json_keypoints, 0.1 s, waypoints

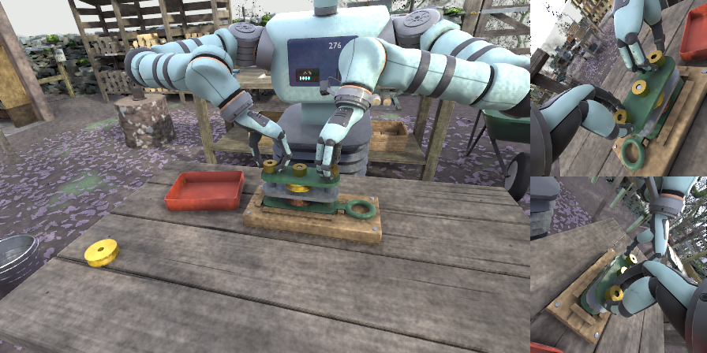R 467 -63 123, 0 -1 -100, 0 100 -1, 25, tips 13 21 104, 18 59 105, 3 59 105. L 466 58 122, -1 1 -100, -94 35 1, 25, tips 14 -21 105, 18 -59 105, 3 -59 105. Base. Camera 932 79 377, -82 -27 -50, -28 96 -7
{"right": {"points": [466.7, -61.1, 242.9, 467.2, -85.1, 123.1, 467.4, -40.0, 122.6], "thumb": [12.9, 21.5, 104.1], "index": [18.4, 59.0, 105.0], "middle": [3.0, 59.3, 104.7]}, "left": {"points": [467.9, 56.9, 242.3, 445.2, 65.8, 122.6, 487.7, 49.8, 122.0], "thumb": [14.0, -21.2, 104.6], "index": [18.1, -59.1, 105.4], "middle": [3.0, -59.4, 104.9]}, "base": [0.0, 0.0, 0.000]}

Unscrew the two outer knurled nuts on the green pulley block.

{"right": {"points": [466.9, -61.8, 243.6, 461.2, -85.3, 123.7, 473.7, -39.5, 123.5], "thumb": [13.7, 20.3, 104.1], "index": [18.5, 61.4, 105.0], "middle": [3.0, 60.5, 104.7]}, "left": {"points": [467.5, 58.1, 243.2, 447.3, 72.6, 123.3, 486.7, 43.8, 123.1], "thumb": [13.2, -19.1, 104.6], "index": [18.1, -62.0, 105.4], "middle": [3.0, -62.1, 104.9]}, "base": [0.4, 0.6, 0.000]}
